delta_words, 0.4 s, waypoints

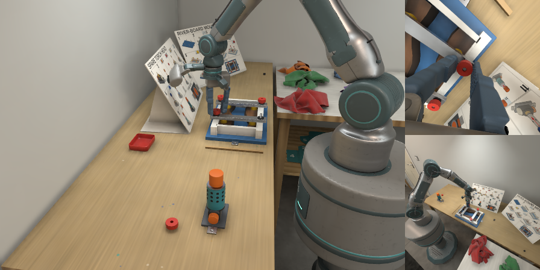R 35 520 1141, 0 100 -1, -98 0 -19, 31. Base. Camera 598, 0 48 88, 100 0 0

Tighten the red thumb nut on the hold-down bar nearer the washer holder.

R right 4 down 1 away 12 tipaway 1 cw 51 tipright 1 close 31 B500500500
